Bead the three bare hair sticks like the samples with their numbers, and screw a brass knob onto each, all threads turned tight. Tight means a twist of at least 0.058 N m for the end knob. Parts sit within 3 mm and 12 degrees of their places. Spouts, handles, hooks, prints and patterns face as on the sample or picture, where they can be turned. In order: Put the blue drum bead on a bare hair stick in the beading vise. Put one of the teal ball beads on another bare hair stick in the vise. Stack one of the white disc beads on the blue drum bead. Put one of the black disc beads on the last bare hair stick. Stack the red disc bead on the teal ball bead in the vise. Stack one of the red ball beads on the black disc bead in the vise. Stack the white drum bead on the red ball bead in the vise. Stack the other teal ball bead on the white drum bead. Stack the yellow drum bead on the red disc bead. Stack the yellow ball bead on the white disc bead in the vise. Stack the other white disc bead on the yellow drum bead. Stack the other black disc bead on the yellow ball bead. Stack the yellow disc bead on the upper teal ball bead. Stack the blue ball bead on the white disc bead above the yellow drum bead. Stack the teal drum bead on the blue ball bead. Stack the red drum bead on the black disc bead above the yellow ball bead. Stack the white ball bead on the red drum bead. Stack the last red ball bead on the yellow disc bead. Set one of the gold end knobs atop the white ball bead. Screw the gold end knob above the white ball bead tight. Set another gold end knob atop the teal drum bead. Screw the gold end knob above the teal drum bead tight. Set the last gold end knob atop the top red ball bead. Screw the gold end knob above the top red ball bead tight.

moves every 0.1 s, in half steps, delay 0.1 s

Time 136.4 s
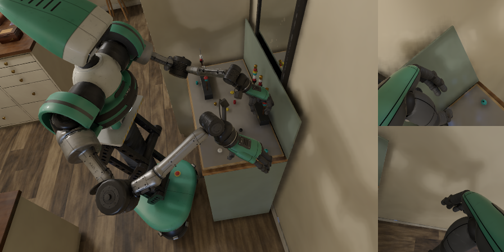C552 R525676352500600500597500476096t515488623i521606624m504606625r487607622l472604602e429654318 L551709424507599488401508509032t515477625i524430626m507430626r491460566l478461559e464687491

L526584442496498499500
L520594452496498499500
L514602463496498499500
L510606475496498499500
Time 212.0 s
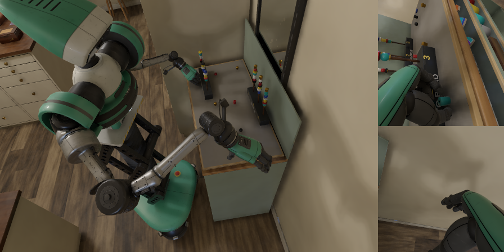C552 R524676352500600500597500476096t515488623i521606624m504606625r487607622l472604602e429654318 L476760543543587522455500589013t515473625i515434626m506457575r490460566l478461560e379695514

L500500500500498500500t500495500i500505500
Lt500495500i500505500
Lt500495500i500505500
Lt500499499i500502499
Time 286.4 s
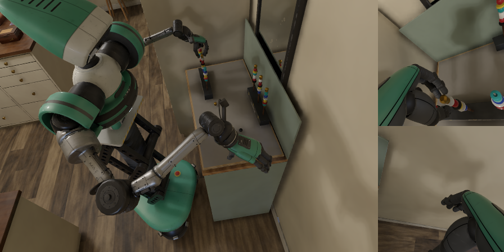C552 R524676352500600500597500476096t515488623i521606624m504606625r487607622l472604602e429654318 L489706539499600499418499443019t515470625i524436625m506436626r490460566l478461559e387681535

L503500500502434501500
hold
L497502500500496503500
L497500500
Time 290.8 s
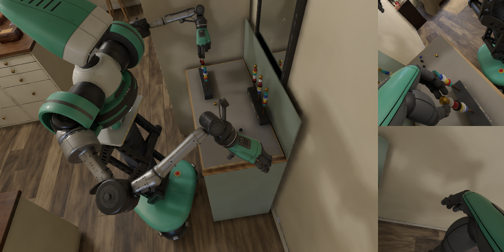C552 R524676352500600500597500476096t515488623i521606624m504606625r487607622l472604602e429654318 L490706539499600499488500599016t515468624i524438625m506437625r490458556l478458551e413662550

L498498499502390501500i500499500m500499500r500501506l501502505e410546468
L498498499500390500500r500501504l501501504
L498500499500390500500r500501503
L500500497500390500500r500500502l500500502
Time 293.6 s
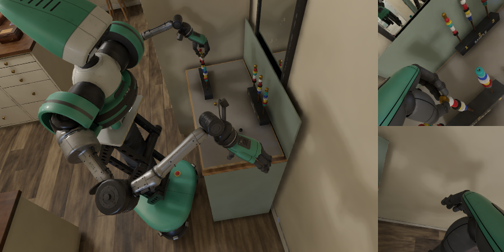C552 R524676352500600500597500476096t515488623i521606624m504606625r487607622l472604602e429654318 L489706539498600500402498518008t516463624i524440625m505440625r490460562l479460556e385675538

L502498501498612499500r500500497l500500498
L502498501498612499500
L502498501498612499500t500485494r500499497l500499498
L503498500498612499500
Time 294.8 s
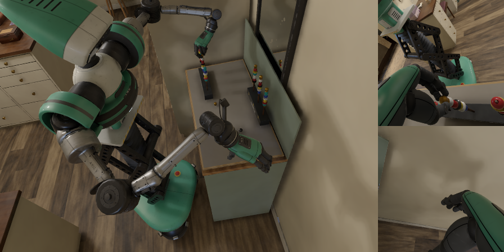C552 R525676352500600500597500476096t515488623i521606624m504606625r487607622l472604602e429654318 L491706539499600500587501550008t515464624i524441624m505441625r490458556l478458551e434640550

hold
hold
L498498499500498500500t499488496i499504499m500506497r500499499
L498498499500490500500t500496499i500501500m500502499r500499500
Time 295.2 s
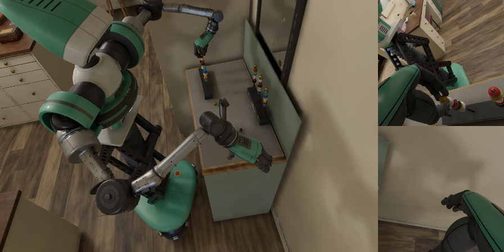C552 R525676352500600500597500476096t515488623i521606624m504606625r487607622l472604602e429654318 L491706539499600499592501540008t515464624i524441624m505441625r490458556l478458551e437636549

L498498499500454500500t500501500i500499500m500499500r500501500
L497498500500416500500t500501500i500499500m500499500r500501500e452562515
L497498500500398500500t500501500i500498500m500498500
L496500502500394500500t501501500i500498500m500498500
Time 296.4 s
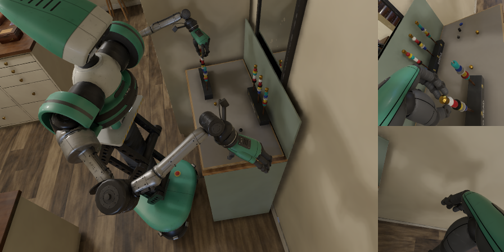C552 R524676352500600500597500476096t515488623i521606624m504606625r487607622l472604602e429654318 L490706540499600499426500567017t515469624i524437625m505437625r490459560l478460552e397672544

L500500497502394501500r500500504
L501500496500394500500
L501500496500394500500l500500502
L501500498500394500500r500500501
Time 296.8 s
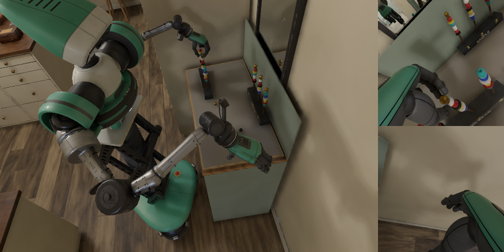C552 R524676352500600500597500476096t515488623i521606624m504606625r487607622l472604602e429654318 L490706539499600499400499496018t515470624i524437625m506437625r490459564l479460557e385676537

L501500498500394500500
L503500500502394501500e558518511
L503500500500392503500
L502500501500400503500r500500501l501500501
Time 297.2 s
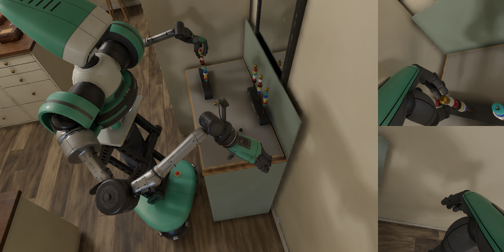C552 R524676352500600500597500476096t515488623i521606624m504606625r487607622l472604602e429654318 L490706539500600499432499427018t515470624i524437625m506437625r490459565l478460558e390681536

L502498501503436503500i500499500
L500500500502476504500
L497500500
hold
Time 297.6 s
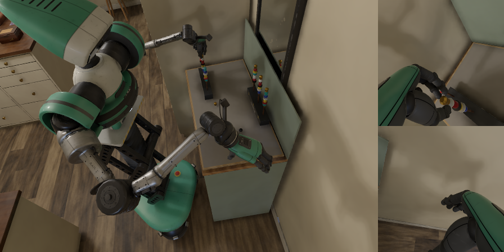C552 R525676352500600500597500476096t515488623i521606624m504606625r487607622l472604602e429654318 L490706538500600500464499407019t515470624i524436625m506437625r490459566l479461559e403683538

hold
hold
Lt500496500i500505500m500505500
L500500500500502500500
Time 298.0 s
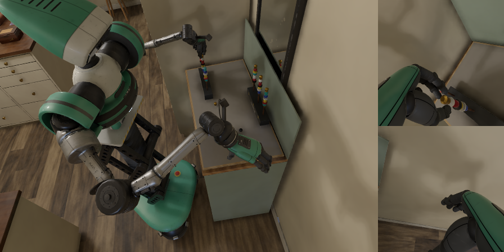C552 R524676352500600500597500476096t515488623i521606624m504606625r487607622l472604602e429654318 L490706538499600499464499407019t515470624i524436625m506437625r490459566l479461559e403683538

Lt500496500i500505500m500505500
L500500500500510500500t500496500i500504500m500499500
L498500499500546500500t500498499i499502499m500502499e454488499
L498502499500584500500t500491497i499505498m500505498r500500498l500500499
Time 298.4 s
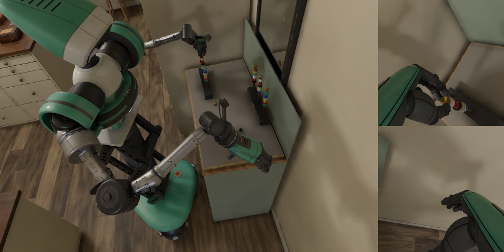C552 R525676352500600500597500476096t515488623i521606624m504606625r487607622l472604602e429654318 L490706539499600499457499410011t515466625i524441626m506440626r490459566l479461559e402683538

L497500500498602499500t501485494i498508497m499510496r500500497l500500497
L496500502498606499500t501483494i498509497
L497500500500608497500i498509497m500510496r500500497l501500497
L499500502500608497500t500485495m500509496r500500497
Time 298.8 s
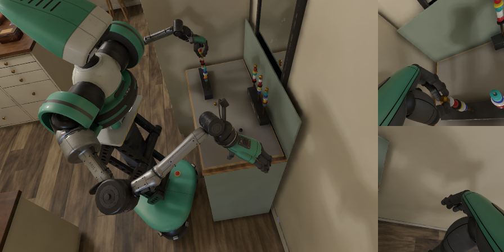C552 R524676352500600500597500476096t515488623i521606624m504606625r487607622l472604602e429654318 L490706539498600499408498462008t517464623i524441625m505441625r490460563l479460557e387679536

L499498502498606499500i498510497l501499498e506482515
L499498502498606499500t499485495r500500497l500500498e533498516
L500498503498608499500
L500498503498608499500r500499497l500500498
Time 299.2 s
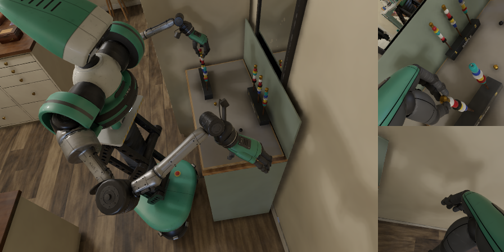C552 R524676352500600500597500476096t515488623i521606624m504606625r487607622l472604602e429654318 L490706539498600500408499538008t517464624i523441626m506441625r490460560l479460554e387675539

L500500500498606499500
L500500500498606499500
L500498500500608500500t498485494r500499498l500499499e585444535
L500498500500608500500
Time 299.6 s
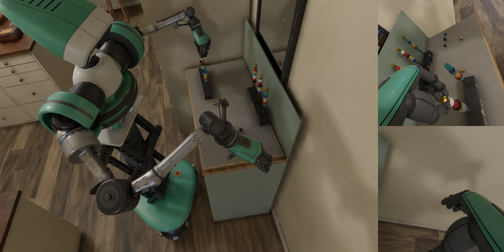C552 R525676352500600500597500476096t515488623i521606624m504606625r487607622l472604602e429654318 L490706539499600499462500592008t517464624i523441626m505442625r490459558l479460552e402670546

L500498500500606500500e588428522
L500498500498606499500r499499499l500499499
L500498500498606499500
L500498500498606499500
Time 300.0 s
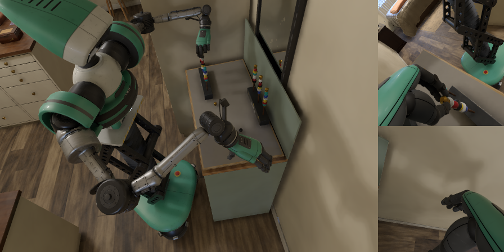C552 R525676352500600500597500476096t515488623i521606624m504606625r487607622l472604602e429654318 L490706539499600499539501592008t517465624i523441626m505442625r490458556l478458551e421655551

L501498498501606498500t497485495m500507497
L500498500501598498500
L498498499500562500500
L500498500497524500500
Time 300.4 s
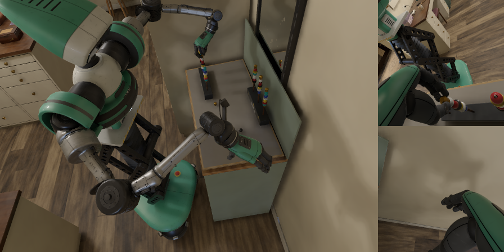C552 R525676351500600500597500476096t515488623i521606624m504606625r487607622l472604602e429654318 L491706539499600500590501544008t517464624i523441626m505442625r490457556l478458551e435638550

L499498502t495485494
hold
Lt495489496i499507497m500505498
L500498500502498501500t498496499i500502499m500502499
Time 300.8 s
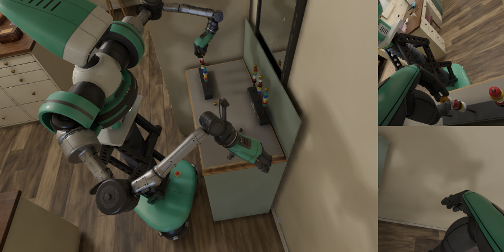C552 R525676352500600500597500476096t515488623i521606624m504606625r487607622l472604602e429654318 L491706539499600499592501540008t518464624i523441626m505443625r490457556l478458551e437636549

L500498500502490501500t500501500i500499500m500499500
L497498500501452498500t500501500i500499500m500499500
L497498500501412498500t500502500i500498500m500498500e442576518
L496500502500392500500t500502500i500498500m500498500
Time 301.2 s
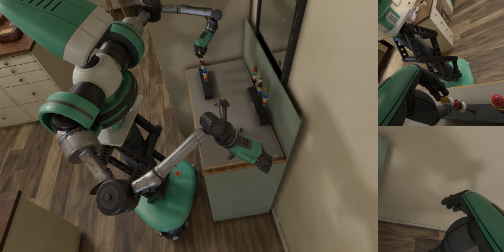C552 R525676351500600500597500476096t515488623i521606624m504606625r487607622l472604602e429654318 L491706539499600500580501560012t518467624i524439626m505441625r490457556l478458551e435639550

L496502502500388500500t500502500i499497500m500497500
L498500499500388500500e415590493
L498498499500388500500t500500499
L498498499502388501500t499501500i500499500m501498500r500500503l501502502
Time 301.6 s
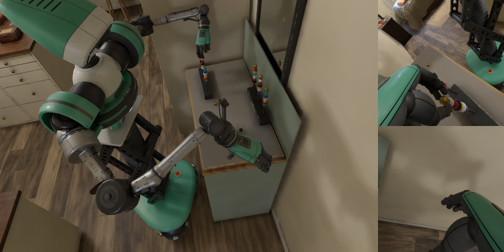C552 R524676352500600500597500476096t515488623i521606624m504606625r487607622l472604602e429654318 L490706539499600500510501599017t518469624i523436626m505438625r490457556l478458551e418659551

L498500499502388501500t498501500i501500500r500501504l501503503e409556473
L498500499500388500500r500502507l500501504
L498500499500388500500t498501501r500501504l500501503
L497500497500390500500r500500504
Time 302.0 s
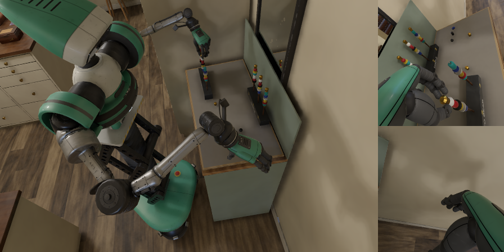C552 R524676352500600500597500476096t515488623i521606624m504606625r487607622l472604602e429654318 L490706539499600500433499575018t516469624i524436626m506436625r490459561l478460555e399671545

L498500496500390500500r500500502l500500502
L500498497500388500500r500500502l501500502
L501498496500396500500r500500502
L503500497500434500500l501500502
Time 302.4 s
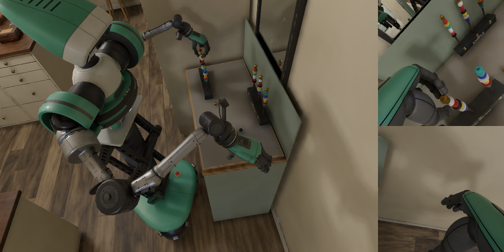C552 R524676352500600500597500476096t515488623i521606624m504606625r487607622l472604602e429654318 L489706539499600500400499503019t515470625i524436626m506436625r490459564l478461557e385677537

Lr500501501e500500500
L500502500500496500500r500501501l500500502
hold
hold
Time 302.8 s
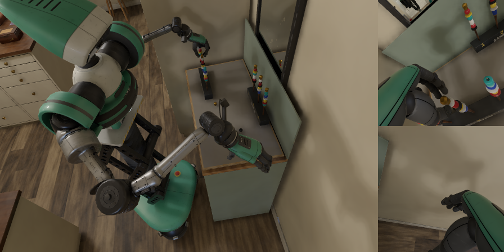C552 R525676352500600500597500476096t515488623i521606624m504606625r487607622l472604602e429654318 L490706539500600500402500483019t515470625i524436626m506436625r490460566l479461559e384678536

hold
hold
L500500500499502502500t500493500i500506500m500505500
hold
L500500500500504500500t500493500i500506500m500505500
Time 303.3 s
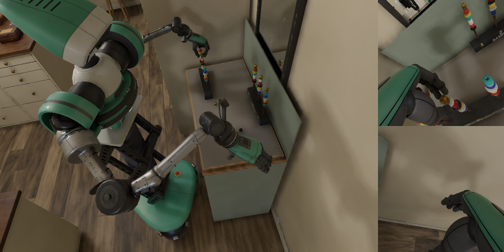C552 R524676352500600500597500476096t515488623i521606624m504606625r487607622l472604602e429654318 L490706539499600499401499484014t515467625i524439626m506438626r490460566l478461560e384678536

L500500500500512500500t500498499i500502499m500501499
L499500502500546500500t500491497i499505498m500504498r500500499l500500499
L499500502500586500500t501484494i498508497m500507497r500500497l501500497
L500500503500606500500t501481493i498511497m500509496
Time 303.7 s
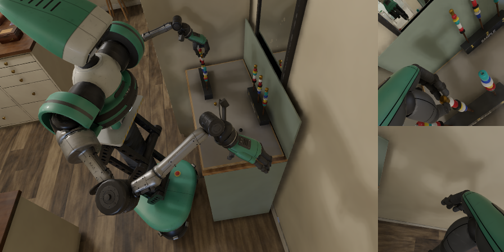C552 R524676351500600500597500476096t515488623i521606624m504606625r487607622l472604602e429654318 L490706539498600500400499507009t516464625i524441626m506440625r490460566l478461559e385677537

L500500503498610499500i498511496r500500497l501499497
L500498500498610499500t497483494r500500497l501499497
L501498498498612499500t494484493i497512495
L500498497498612499500t491485494m500504498r500500497l500500498
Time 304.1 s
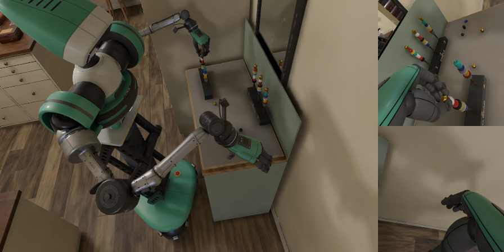C552 R525676352500600500597500476096t515488623i521606624m504606625r487607622l472604602e429654318 L490707540498600500436499577005t523462624i524440626m505444624r490460562l479460555e395671544

L500496497498610499500
L500496497500610497500t486486494i498514495m501500500r500499497l500500498e591436524
L500496497501612498500t483487495i498515495m501497501l500499498
L497496497500612500500
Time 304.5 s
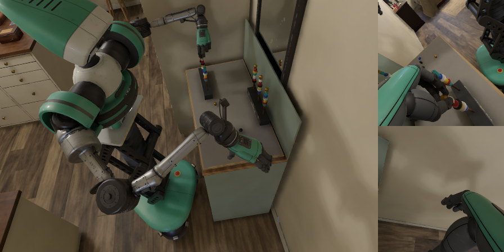C552 R525676352500600500597500476096t515488623i521606624m504606625r487607622l472604602e429654318 L491707540499600499511501599002t525460623i524439626m505446623r490460559l479460553e414661550

L498496499500610500500i497513495m501501499r500499498l500499499
L498496499498610499500t487485493i497511496m501504498l500499499
L498496499498602499500
L498496499500566500500i498510496r500499499
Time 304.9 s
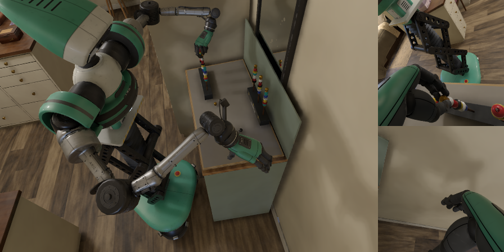C552 R525676352500600500597500476096t515488623i521606624m504606625r487607622l472604602e429654318 L491706540499600499580501561006t519462624i524441626m505441625r490459557l478458551e432643551

L498496499500526500500
hold
hold
hold
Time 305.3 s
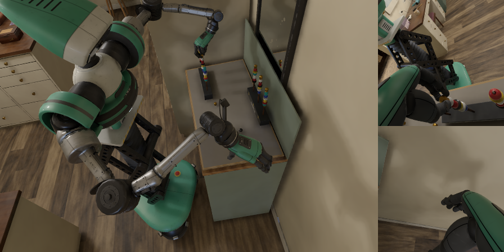C552 R525676352500600500597500476096t515488623i521606624m504606625r487607622l472604602e429654318 L491706539499600499590501544006t519462624i524442625m505441625r490458556l478458551e437637549

Lt494488496i498507498m500505498r500499500
L498496499500492500500t497496499i499502500m500502500
L498496499500456500500t500501500i500499500m500499500r500501500
L497498500501418498500r500501500e452564515
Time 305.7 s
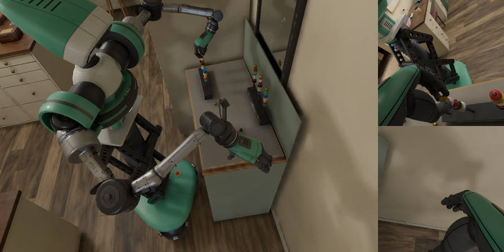C552 R525676352500600500597500476096t515488623i521606624m504606625r487607622l472604602e429654318 L491706539499600499587501549008t520463624i524441626m505441625r490457556l478458551e436637550

L497500500500402500500t500501499i500498499m500498499
L496500502502398501500t499501499i500498499m500498499
L500498497502398501500t500503500i500496500m500497500
L498500499500404500500
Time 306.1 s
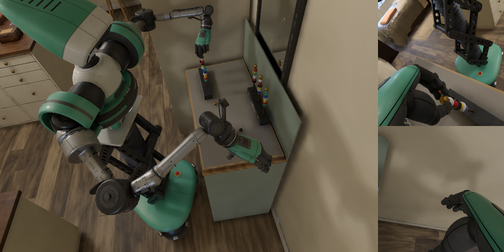C552 R524676352500600500597500476096t515488623i521606624m504606625r487607622l472604602e429654318 L490706540499600500533501594013t519466624i525439625m505438624r490458556l478458551e424652551

L497500500500438500500m500499500
Lt499501500m500501500r500500502l500501501
Lt498502500m501501500r500500504l501502503
Lt497502500i499500500m501500500r500501503l501502506
